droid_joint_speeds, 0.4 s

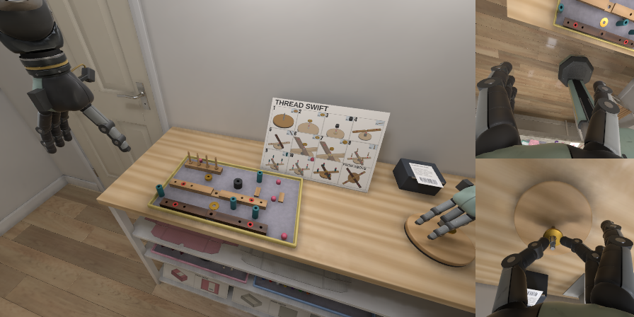R joints 111 59 -128 67 -73 18 -8, 557 -562 80, 3 1 -100, -25 97 0, 17, tips 0 -18 144, 23 79 145, 0 16 146, -23 79 145. L joints -15 143 25 103 -75 49 -141, 470 366 355, 0 0 -100, 0 -100 0, 126, tips 0 76 145, 23 -74 147, 0 -74 147, -23 -74 147. Torso joints 729. Base. Camera 139 9 617, 77 9 -64, 11 -99 0

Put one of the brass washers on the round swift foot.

[-0.17, 0.01, 0.01, 0.00, 0.19, -0.03, 0.05, 0.99, 0.000, 0.000, 0.000, 0.000, 0.000, 0.000, 0.000, 0.000, 0.000, 0.000, 0.000, 0.000, 0.01, 0.00, 0.00, 0.00, 0.00, 0.00, 0.00, 0.00, 0.000, 0.000, 0.000, 0.000, 0.000, 0.000, 0.000, 0.000, 0.000, 0.000, 0.000, 0.000, -0.002, 0.000, 0.000, 0.000]
